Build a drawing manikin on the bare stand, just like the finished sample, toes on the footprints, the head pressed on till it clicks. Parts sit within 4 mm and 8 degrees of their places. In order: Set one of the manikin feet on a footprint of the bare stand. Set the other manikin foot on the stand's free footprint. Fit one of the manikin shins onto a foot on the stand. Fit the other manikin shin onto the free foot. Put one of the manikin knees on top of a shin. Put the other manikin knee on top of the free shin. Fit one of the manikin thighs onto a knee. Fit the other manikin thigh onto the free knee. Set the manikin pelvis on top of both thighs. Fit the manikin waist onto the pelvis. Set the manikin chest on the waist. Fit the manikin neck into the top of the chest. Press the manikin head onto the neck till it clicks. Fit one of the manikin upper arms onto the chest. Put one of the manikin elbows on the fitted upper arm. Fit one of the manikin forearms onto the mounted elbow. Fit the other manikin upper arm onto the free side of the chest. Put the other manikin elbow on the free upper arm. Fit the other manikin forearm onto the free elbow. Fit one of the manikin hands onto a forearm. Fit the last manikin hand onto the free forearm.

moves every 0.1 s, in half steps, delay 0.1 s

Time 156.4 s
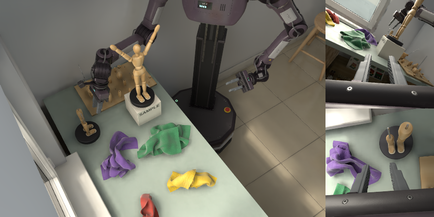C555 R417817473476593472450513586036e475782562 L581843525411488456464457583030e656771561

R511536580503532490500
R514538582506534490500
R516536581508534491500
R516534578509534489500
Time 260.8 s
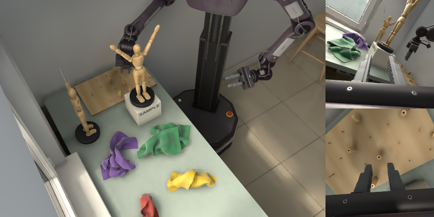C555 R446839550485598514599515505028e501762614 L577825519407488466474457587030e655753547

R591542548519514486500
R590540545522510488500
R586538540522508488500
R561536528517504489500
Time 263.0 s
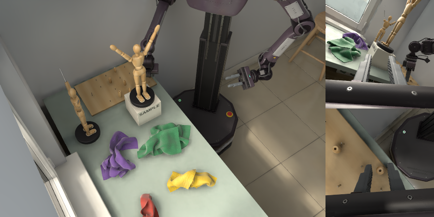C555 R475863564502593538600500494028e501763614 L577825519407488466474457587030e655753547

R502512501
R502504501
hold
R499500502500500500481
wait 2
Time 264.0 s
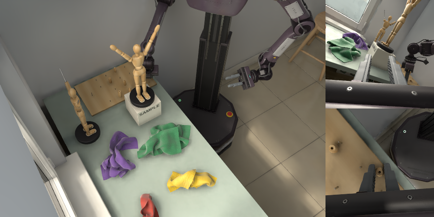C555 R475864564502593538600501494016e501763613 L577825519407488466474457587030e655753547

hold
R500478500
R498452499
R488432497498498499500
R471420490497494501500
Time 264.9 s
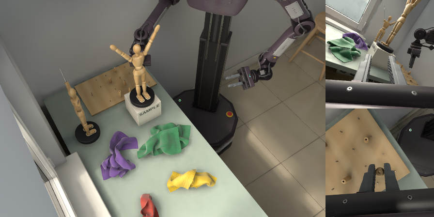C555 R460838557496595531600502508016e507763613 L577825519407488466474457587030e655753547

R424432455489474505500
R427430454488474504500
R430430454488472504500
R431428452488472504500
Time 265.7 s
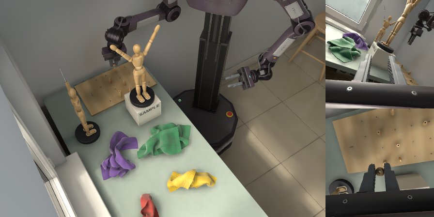C555 R430809537482598510589512545016e504769592 L577825519407488466474457587030e655753547

R430426457490470508500
R431426459490470508500
R430426461490470508500
R428424464492470509500
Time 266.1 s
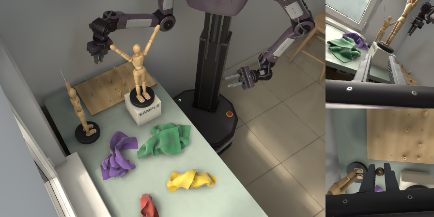C555 R415793527476597498575520563016e497770574 L577825519407488466474457587030e655753547

R425424468492468509500
R424426469491468511500
R422428473491468511500
R423430471490466508500
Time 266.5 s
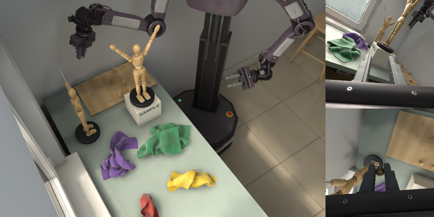C555 R395774518471594483553530579016e482763555 L577825519407488466474457587030e655753547

R430430464489466502500
R440434453489468498500
R458448437489472488500
R479462426488476482500
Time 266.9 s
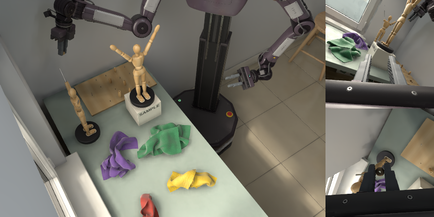C555 R383762509478593470535536587016e471752544 L576825519407488466474457587030e655753547

R497486438491484485500
R510506459497494491500
R510508481498498496500
hold
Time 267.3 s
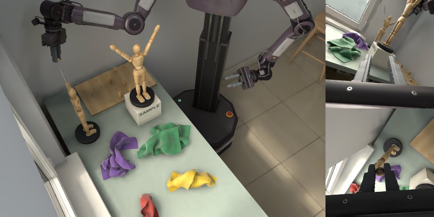C555 R382760497491593464530537588016e464743537 L576825519407488466474457587030e655753547

R503498502
hold
hold
hold
R503498502
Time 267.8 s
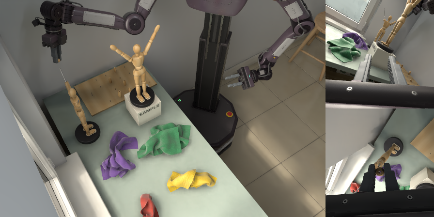C555 R382761497491593464530537588016e464743537 L576825519407488466474457587030e655753547

hold
hold
R503498502
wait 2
R498508496497502501500
R494518491496502499500
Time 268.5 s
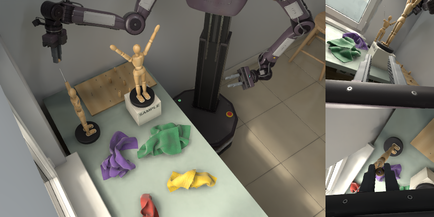C555 R382761497491593464530537588016e464743537 L576825519407488466474457587030e655753547

R497520491496500499500
R501516491
R504514493
R506510494
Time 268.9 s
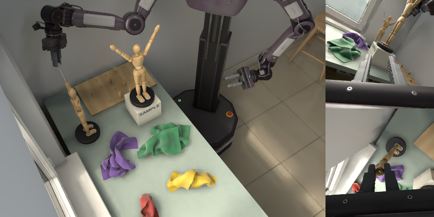C555 R381765494491592461530539587016e464744538 L576825519407488466474457587030e655753547

R507508497
R507506497
R505506496
R505508496
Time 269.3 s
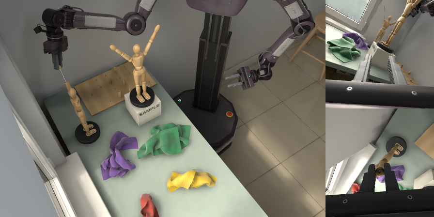C555 R382767493491592461530539587016e464745539 L576825519407488466474457587030e655753547

hold
hold
hold
hold
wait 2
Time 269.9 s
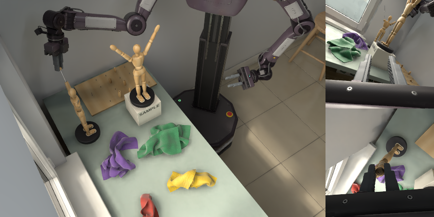C555 R382769492491592461530539587016e465746540 L576825519407488466474457587030e655753547

hold
R509516494
R515534484
R518544476
R518544476
R514534483
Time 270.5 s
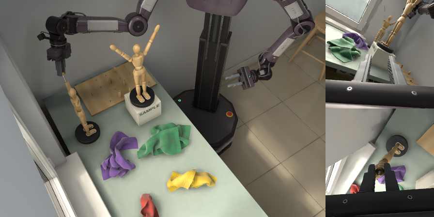C555 R385775489491592462530539587016e466748542 L576825519407488466474457587030e655753547

R508518491
R504506498
hold
hold
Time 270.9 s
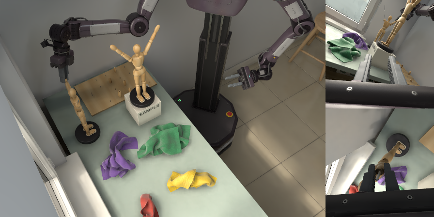C555 R386781486491592461530539587016e467750544 L576825519407488466474457587030e655753547

R503498502500500500510
R503498502500500500508
hold
hold
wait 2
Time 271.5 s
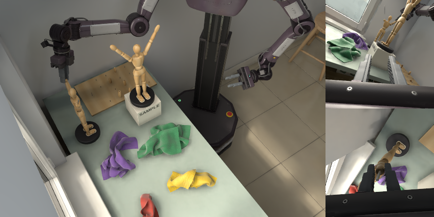C555 R387781486491592461530539587024e467750544 L576825519407488466474457587030e655753547

R501494503
R495480511
R489462521
R481438533
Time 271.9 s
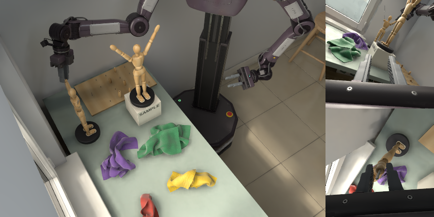C555 R385778488491592461530539587024e467749542 L576825519407488466474457587030e655753547

R477422542
R476422544500502500500
R476436544502504501500
R479480551505510503500
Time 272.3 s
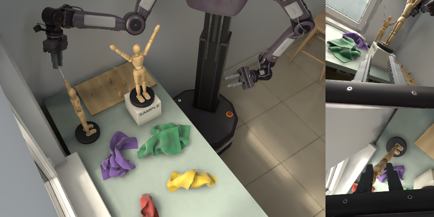C555 R381764495491592461531540586024e463744538 L576825519407488466474457587030e655753547

R483524558509520504500
R497558563512526503500
R510576564516526501504
R524584559519526500500
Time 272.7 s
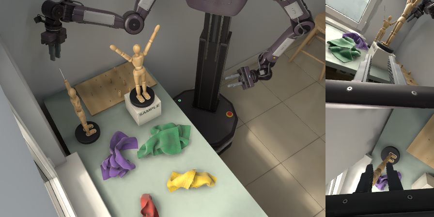C555 R377767507484594469542535584024e463748544 L576825519407488466474457587030e655753547

R534586554522526500500
R543584552523526498500
R544582550521526497500
R546582547520526499500
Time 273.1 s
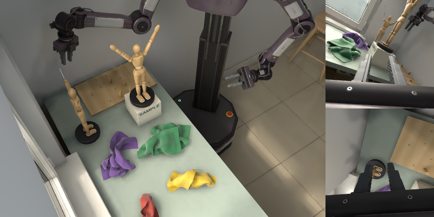C555 R384787520480597488558521578028e470760559 L576825519407488466474457587030e655753547

R549584546520526499500
R549582546520526499500
R549580546521526502500
R550578547521524502500
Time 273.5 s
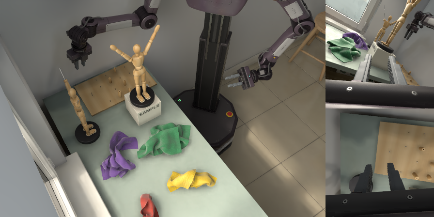C555 R395808531481598510575508565028e477766579 L576825519407488466474457587030e655753547

R552576548521524502500
R554574552519524503500
R553574554519524503500
R553574554519524503500
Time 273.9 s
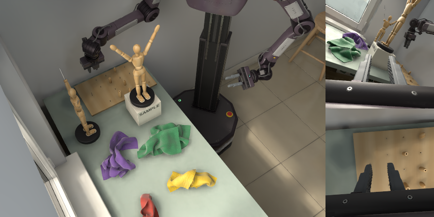C555 R407825542482594529586501551028e478766591 L576825519407488466474457587030e655753547

R551574553518524505500
R545576548516522508500
R536576540513520509500
R521560526508514505500
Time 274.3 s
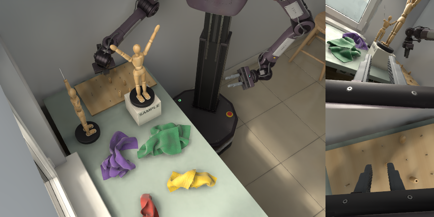C555 R417843553484588544594499535028e477764596 L577825519407488466474457587030e655753547

R511542512503508502500
R505522503
hold
hold
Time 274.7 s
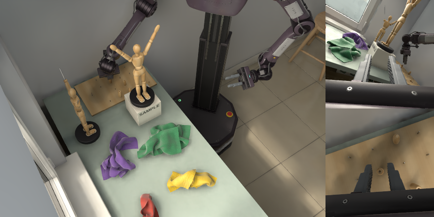C555 R419851555485587548596500529028e476764594 L576825519407488466474457587030e655753546

hold
hold
hold
R500500500
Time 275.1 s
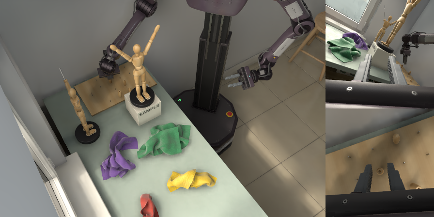C555 R419851555485587548596500529028e476764594 L577825519407488466474457587030e655753547

hold
R500500500
hold
hold
R501518503
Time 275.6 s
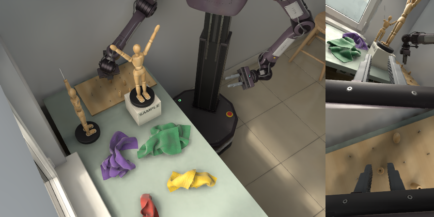C555 R419851555485587548596500529028e476764594 L576825519407488466474457587030e655753547

R499536504
R499540502
R500536500
R502532501
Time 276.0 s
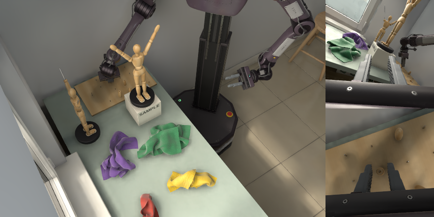C555 R419860555486587548596500529028e473764590 L576825519407488466474457587030e655753547

R502526501
R502514501
hold
R502500501
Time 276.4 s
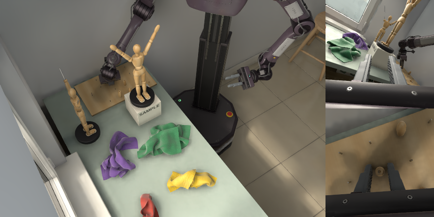C555 R419863555485587548596500529028e473764587 L577825519407488466474457587030e655753547

R502500501500500500481
hold
hold
hold
hold
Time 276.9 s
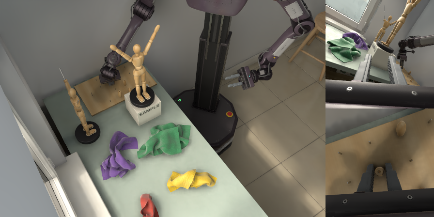C555 R419863555485587548596500529016e472764587 L576825519407488466474457587030e655753547

hold
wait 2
R502480501
R500458500
R500432500
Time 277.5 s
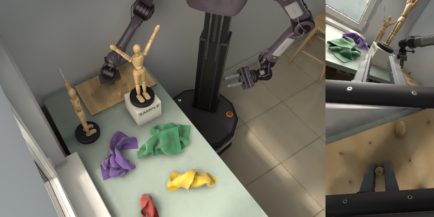C555 R419861555485587548596500529015e473764590 L576825519407488466474457587030e655753547

R501412498498498499500
R500404488496494495500
R497404476494490491500
R491406466491486492500
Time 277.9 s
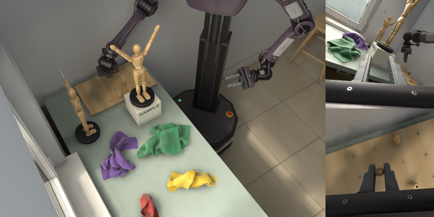C555 R418841553486588545595499533015e479765596 L577825519407488466474457587030e655753547

R485408461488482492500
R474410459486478493500
R470412459483478493500
R469412456482478498500
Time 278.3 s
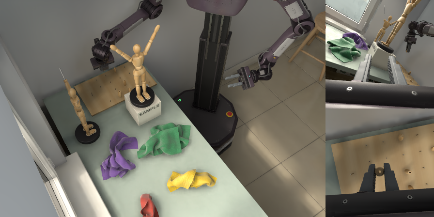C555 R415824545485593535589497545015e482767592 L577825519407488466474457587030e655753547

R466412454481476500500
R466414454480474501500
R468416450479472503500
R468418450479472503500
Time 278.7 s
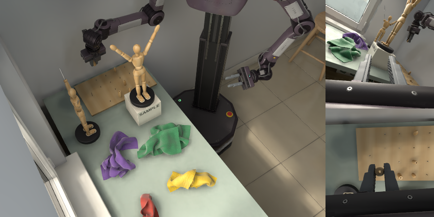C555 R406802533481597515578505563015e484768578 L576825519407488466474457587030e655753547

R468418450479474503500
R467418448480474506500
R464418445480472508500
R461422446482472510500
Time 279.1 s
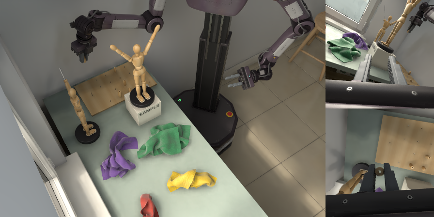C555 R399784521477597495563519576015e481765562 L577825519407488466474457587030e655753547

R459424446483474511500
R455424444485474509500
R455426444486474507500
R459432446488474504500
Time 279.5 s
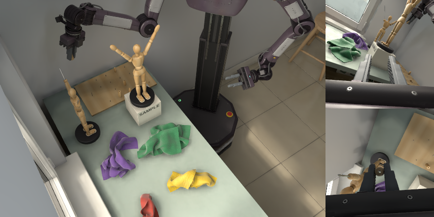C555 R389767508473594478544532584015e473756548 L577825519407488466474457587030e655753547

R465444451492476502500
R482470462496484499500
R499498473497490498500
R504506486
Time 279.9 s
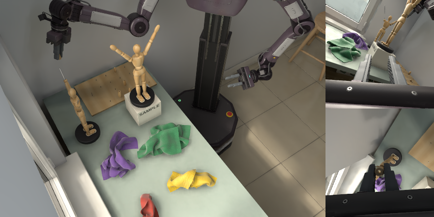C555 R383758499477592470531537588015e467749542 L576825519407488466474457587030e655753547

hold
hold
R502498501
R500500500
